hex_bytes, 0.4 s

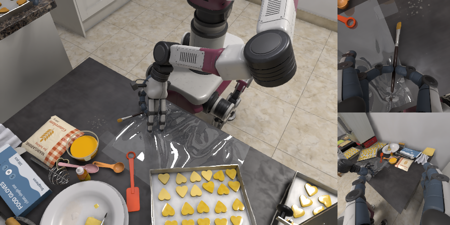R -355 434 776, 14 45 -88, -99 12 -9, 126, tips 0 -75 145, 23 74 147, 0 74 147, -23 74 147. L -83 740 539, -36 88 -32, -47 12 87, 2, tips 0 12 129, 23 -87 141, 0 -8 131, -23 -87 140. Camera 755, 0 81 59, 100 0 0

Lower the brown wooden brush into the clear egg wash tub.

8008008008008008000008008008008008008008008008008008008009127F8869800800800FFF8008008008008008008008008008007F27FF
